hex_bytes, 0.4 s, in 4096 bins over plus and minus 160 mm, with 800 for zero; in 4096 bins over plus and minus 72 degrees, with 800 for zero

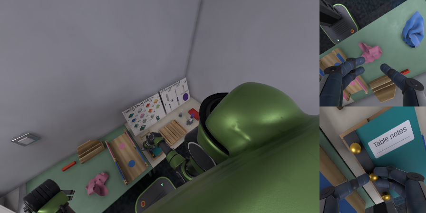R -97 1010 328, 2 100 0, 96 -1 27, 8, tips 0 -14 129, 12 10 131, -12 12 131. L -497 730 -2, 0 100 0, -100 0 -7, 32, tips 0 25 145, 12 -24 147, -12 -24 147. Base. Head -39 50. Camera 1814, 0 77 64, 100 0 0

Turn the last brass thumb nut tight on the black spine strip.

8077FD8018057FFAF4FFF8007DF81580081080880081A809800800800800800800BFA800800800800800800800800800800800800800800
